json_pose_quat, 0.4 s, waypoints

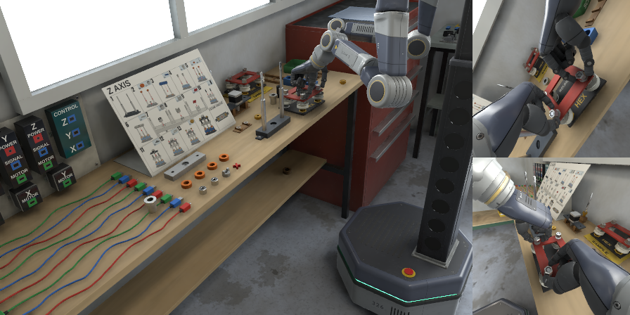R 391 48 80, -38 36 -85, 68 73 0, 10, tips 15 29 124, 15 65 126, 6 43 73, -10 40 64, -22 40 58. L 396 151 81, 7 23 -97, -95 32 0, 10, tips 15 -29 124, 15 -65 125, 6 -42 72, -9 -40 65, -22 -39 59. Base. Camera -336 1414 698, 56 -65 -51, -79 -61 -8
{"right": {"position": [0.391, 0.048, 0.080], "rotation": [0.254, -0.354, -0.894, -0.103], "gripper": 0.010, "thumb": [0.015, 0.029, 0.124], "index": [0.015, 0.065, 0.126], "middle": [0.006, 0.043, 0.073], "ring": [-0.010, 0.040, 0.064], "little": [-0.022, 0.040, 0.058]}, "left": {"position": [0.396, 0.151, 0.081], "rotation": [0.096, -0.581, 0.805, 0.072], "gripper": 0.010, "thumb": [0.015, -0.029, 0.124], "index": [0.015, -0.065, 0.125], "middle": [0.006, -0.042, 0.072], "ring": [-0.009, -0.040, 0.065], "little": [-0.022, -0.039, 0.059]}, "base": [0.000, 0.000, 0.000]}

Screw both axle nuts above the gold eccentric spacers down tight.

{"right": {"position": [0.392, 0.048, 0.081], "gripper": 0.005, "thumb": [0.015, 0.034, 0.124], "index": [0.016, 0.059, 0.126], "middle": [0.006, 0.043, 0.074], "ring": [-0.010, 0.040, 0.065]}, "left": {"position": [0.396, 0.151, 0.080], "gripper": 0.006, "thumb": [0.015, -0.034, 0.124], "index": [0.016, -0.060, 0.125], "middle": [0.006, -0.043, 0.073], "little": [-0.021, -0.039, 0.059]}, "base": [0.000, 0.001, 0.000]}
